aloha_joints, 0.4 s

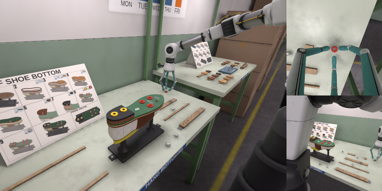R joints 68 61 -96 59 -86 63 -57, 539 -506 27, -1 0 -100, -57 -82 0, 33, tips 0 -23 199, 20 12 199, -20 11 199. Torso joints 456. Base. Camera 242 495 482, 39 -80 -45, -89 -46 5
[1.189, 1.063, -1.669, 1.028, -1.507, 1.104, -1.003, 0.19, 0.000, -0.023, 0.199, 0.020, 0.012, 0.199, -0.020, 0.011, 0.199, 0.456, 0.000, 0.000, 0.000]

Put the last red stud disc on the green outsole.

[1.180, 1.059, -1.672, 1.021, -1.507, 1.086, -1.006, 0.19, 0.000, -0.023, 0.199, 0.020, 0.012, 0.199, -0.019, 0.011, 0.199, 0.456, 0.000, 0.000, 0.000]
